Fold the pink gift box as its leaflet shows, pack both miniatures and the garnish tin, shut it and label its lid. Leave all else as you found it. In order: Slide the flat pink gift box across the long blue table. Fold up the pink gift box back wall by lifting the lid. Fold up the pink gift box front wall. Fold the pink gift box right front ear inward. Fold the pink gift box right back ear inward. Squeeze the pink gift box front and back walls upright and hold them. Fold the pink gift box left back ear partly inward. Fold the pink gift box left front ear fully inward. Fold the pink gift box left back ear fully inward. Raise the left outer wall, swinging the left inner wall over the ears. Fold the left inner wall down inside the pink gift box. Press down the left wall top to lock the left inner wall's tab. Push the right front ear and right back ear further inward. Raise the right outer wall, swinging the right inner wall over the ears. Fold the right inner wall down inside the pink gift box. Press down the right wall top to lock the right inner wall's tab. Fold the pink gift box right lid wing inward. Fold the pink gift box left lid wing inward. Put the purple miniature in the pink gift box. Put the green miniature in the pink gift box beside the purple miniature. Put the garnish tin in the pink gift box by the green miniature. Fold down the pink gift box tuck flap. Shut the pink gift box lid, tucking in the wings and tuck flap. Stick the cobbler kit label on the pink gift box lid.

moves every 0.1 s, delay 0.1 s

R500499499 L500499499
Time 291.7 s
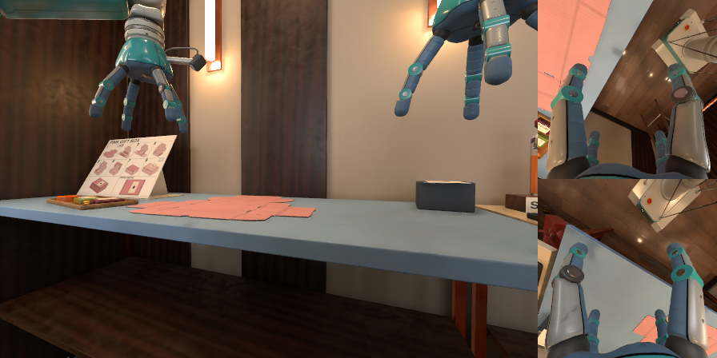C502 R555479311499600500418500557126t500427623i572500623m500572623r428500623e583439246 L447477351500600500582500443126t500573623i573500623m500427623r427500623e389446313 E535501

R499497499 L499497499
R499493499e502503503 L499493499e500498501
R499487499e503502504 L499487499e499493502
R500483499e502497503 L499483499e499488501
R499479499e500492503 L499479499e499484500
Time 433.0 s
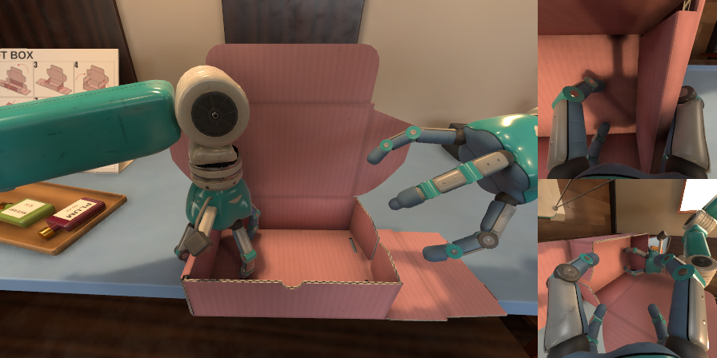C532 R541537299413549502468439572093t500445623i550500623m500551623r448500623e634507243 L482568310495600500427497432080t500546623i547500623m500453623r453500623e418518283 E502531

R546508487500499513500t500507500i497500500m500496500r504500500
R545512485500499512500t500501500i495500500m500495500r505500500
R543515483501501511500t500511500i476500496m500476497r523500497 Lr501500500
R538520479501507508500t500502500i499500500m500499500r502500500
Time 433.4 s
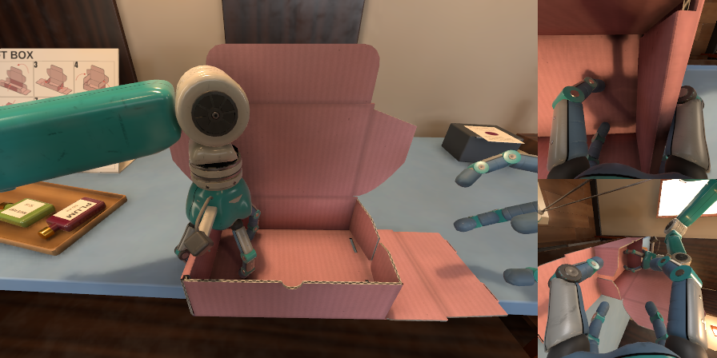C532 R558541293406534503478434572083t500450623i546500623m500546623r453500623e637510229 L482568310495600500427496432080t500546623i547500623m500453623r453500623e418518283 E502531

R533524475501514506500t500504500i498500500m500498500r503500500e504501448 Lm500497501
R528528471501519504500t500498500i511500501m500511501r490500501
R524531470500521503500i507500500 Lr501500500
R520535473500520502500r495500500
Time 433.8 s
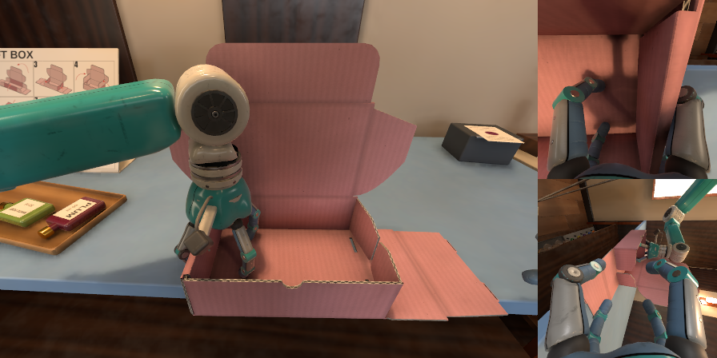C532 R574553281407526528503432573078t500454623i544500623m500544623r456500624e637511201 L482568310495600500427497432080t500546623i547500623m500453623r453500623e418518283 E502531

R516539479500517502500
R508543491500511501500
R501544502e483526504 Lr501500500
R498528506500500500500
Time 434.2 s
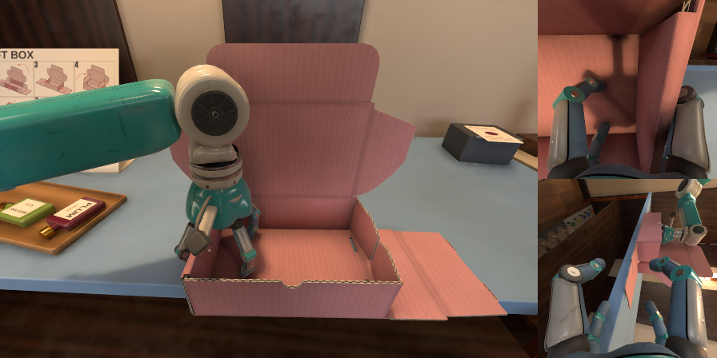C532 R578571276413524544517431571080t500453623i546500623m500547623r453500623e629521191 L482568310496600500427497431080t500546623i547500623m500453623r453500623e418518283 E502531

Li495500502m500497500
R499500501
hold
R499503502
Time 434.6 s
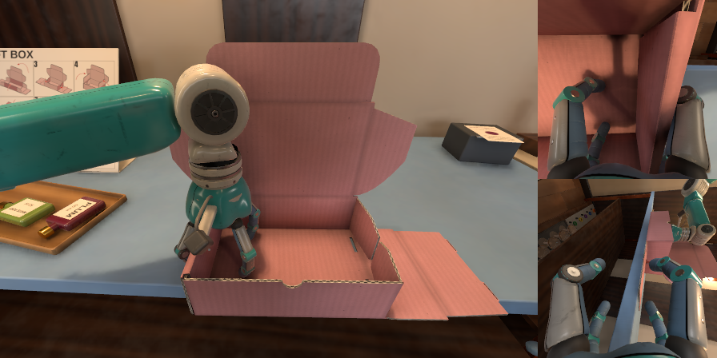C532 R577574276413524543516431571080t500453623i546500623m500547623r453500623e628522193 L482568310496600500427497431080t500546623i547500623m500453623r454500623e418518283 E502531

R497520508
R494536512
R486528511
R479510506
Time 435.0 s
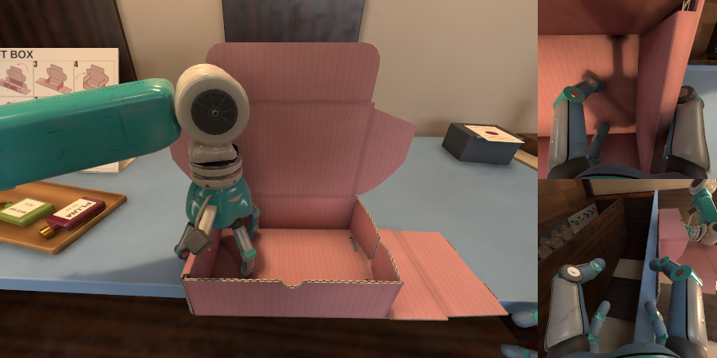C532 R574584280413524543516431571080t500453623i546500623m500547623r453500623e622530198 L482568309495600499427496432080t500546623i547500623m500453623r454500623e418518283 E502531

R476500503e496504501
R477497502e498501500
R487487502e504496498
R496477501e511489496
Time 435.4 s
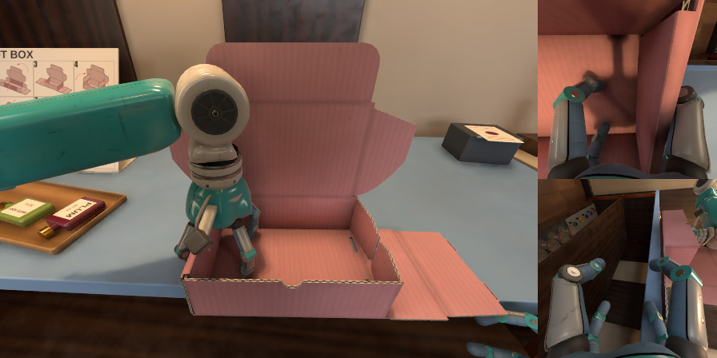C532 R566584281413524543516431571080t500453623i546500623m500547623r453500623e621531198 L482568310495600499427496431080t500546623i547500623m500453623r454500623e418518283 E502531

R501472501499496497500e519481502
R502471501498490495500
R502473502497487493500
R502476503497485492500
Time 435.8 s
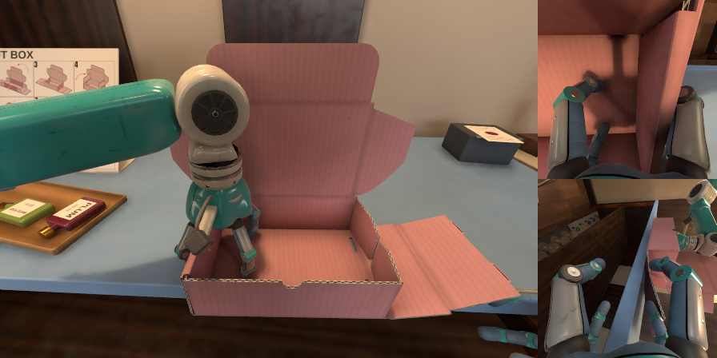C532 R566571281410531532503433574080t500453623i546500623m500546623r453500623e631521202 L482568310495600500427496431080t500546623i547500623m500453623r454500623e418518283 E502531

R501479504498483492500 Lr500500501
R501482505499482493500
R501485506499482493500
R501486506499484493500
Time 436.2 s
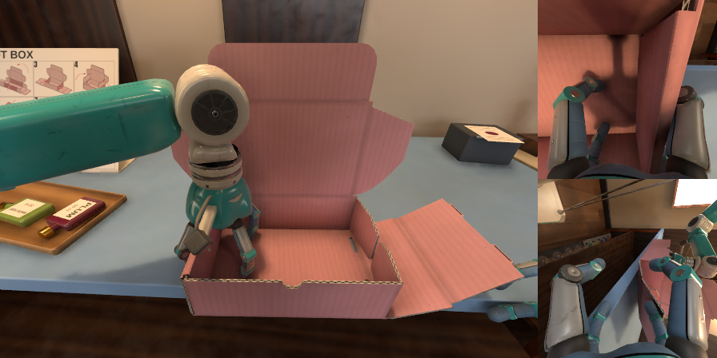C532 R566564281409542507476436573079t500453623i546500623m500546623r454500623e637513215 L482568310495600500427496431080t500546623i547500623m500453623r453500624e418518283 E502531

R500490505499490495500m500502500 Lr501500500
hold
Lm500498500r501500499
Rm500502499
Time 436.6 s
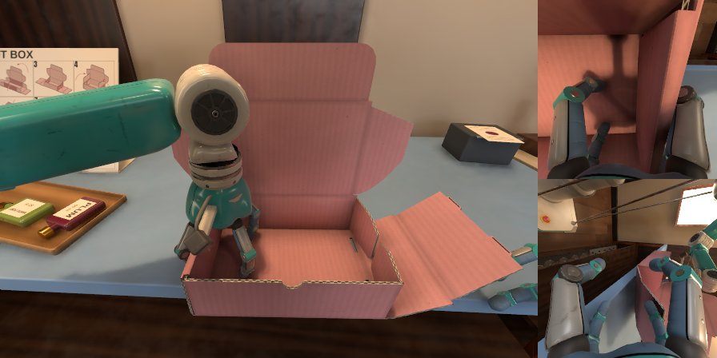C532 R566562282411546499467437571080t500453623i546500623m500546623r454500623e638511220 L482568310496600500427496432080t500546623i547500623m500453623r453500624e418518283 E502531

R499498503500499500500
R496492514500494500500
R494486527501490499500e494501536
R493487536500493500500e491502539 Li495500501
R493491538500499501500m500503500
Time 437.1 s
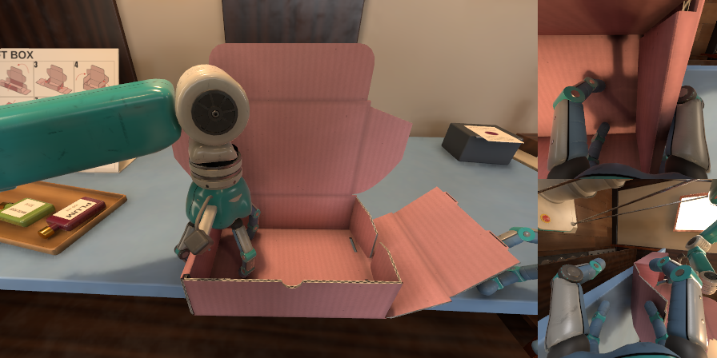C532 R565558290412546491460437567080t500453623i546500623m500546623r454500623e635512232 L482568310496600499427496432080t500546623i547500623m500453623r454500623e418518283 E502531

R491492535500507502500
R486491529500513503500m500503501
R477487519500510507500
R470484509500504509500 Li495500502
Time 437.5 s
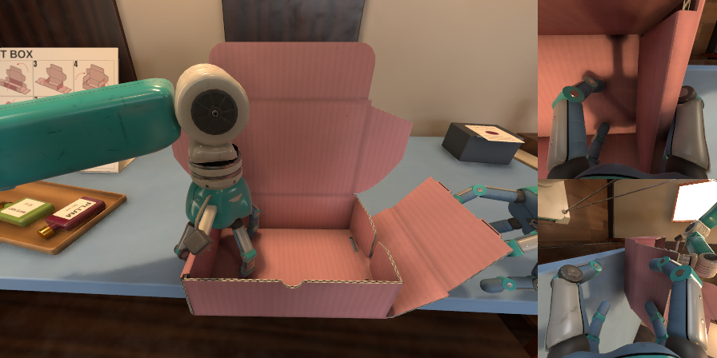C532 R560554303409542501471436571080t500453623i546500623m500547623r454500623e631515237 L482568310495600500427496432080t500546623i547500623m500453623r453500623e418518283 E502531

R466484504500501508500 Lm500499501
R464486502500500505500
R464490501500500498500e495498514
R466493501500500489500 Lr500500501
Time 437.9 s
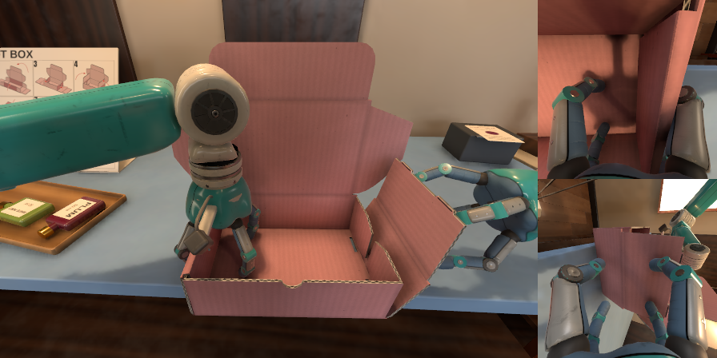C532 R547548305406533502478433571081t500453623i546500623m500547623r454500623e628519239 L482568310495600500427496432080t500546623i547500623m500453623r453500623e418518283 E502531

R475496501500500484500
R483498501500500482500
R488500501499500481500m500501500
R490501501499500480500 Lr501500500
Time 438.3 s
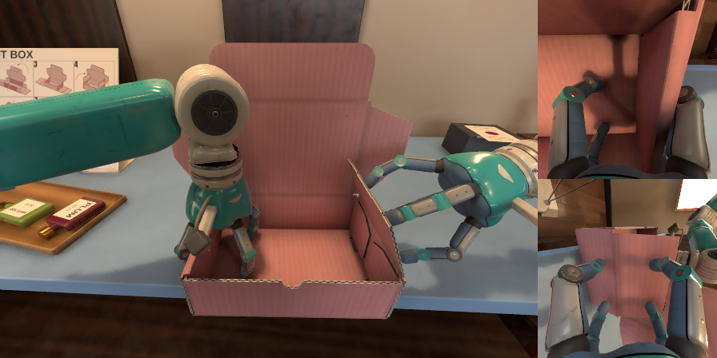C532 R536547305414551502465439571081t500453623i546500623m500548623r454500623e628512249 L482568310495600500427497432080t500546623i547500623m500453623r453500624e418518283 E502531

R491502501499500480500 Lm500499500
R492503501499500480500
R493504501499501480500m500500499 Lm500500501
R494504502499501480500m500499500
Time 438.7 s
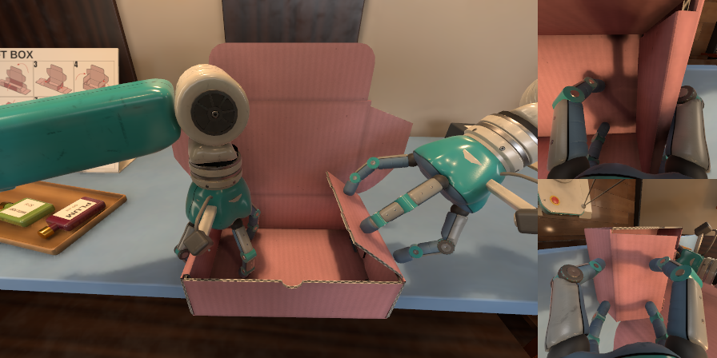C532 R532548305433574502449452572081t500453623i546500623m500548623r454500623e626503261 L482568310495600500427497432080t500546623i547500623m500453623r453500624e418518283 E502531

R495504502500500481500 Lr501500499
R496505501500500481500i500500501
R496506501499500480500 Lm500501500
R497507501499500480500 Lm500501500
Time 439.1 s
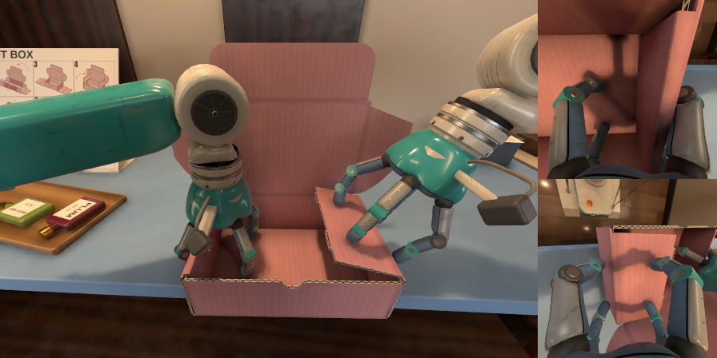C532 R531550305456590501438469572081t500453623i548500623m500547623r454500623e618499271 L482568310496600500427497432080t500546623i547500623m500453623r454500623e418518283 E502531

R497508501500500481500 Lm500501500
R498510501500501481500i499500500 Lm500501500
R498515501500501481500
R499521501500500483500i498500500 Lr500500501
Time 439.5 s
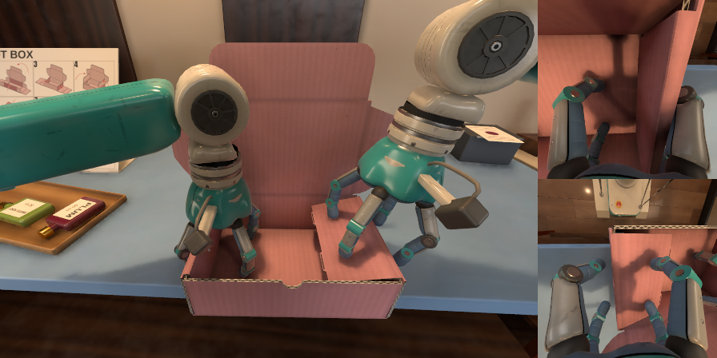C532 R530554305484599501432489573081t500453623i548500623m500547623r454500623e607496281 L482568310496600500427497432080t500546623i547500623m500453623r454500623e418518283 E502531

R506523500499500490500
R514520500
R512512500m500499500
hold
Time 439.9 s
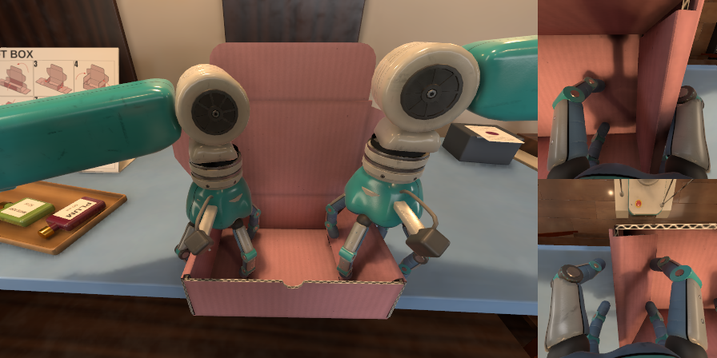C532 R533564305500600500431500573081t500453623i547500623m500548623r454500623e602499282 L482568310495600500427496432080t500546623i547500623m500453623r453500623e418518283 E502531

hold
R501500501 Lr501500500
Rt500504500i499500500r504500500
R501501501t500505500i500500499m500499500r505500500
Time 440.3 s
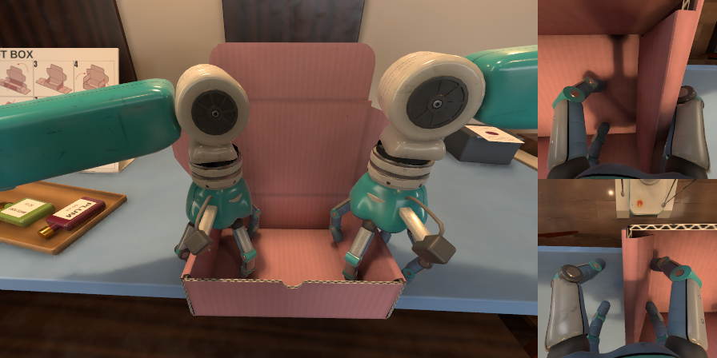C532 R534564305500600500431500573081t500453623i547500623m500547623r454500623e602499282 L482568310496600500427496432080t500546623i547500623m500453623r453500623e418518283 E502531

R501502501i500500499m500499500
Rt500505500i501500500m500500501r505500500
Rt500505500i500500501m500500501r505500500
R501500501t500505500m500499500r505500500 Li495500502
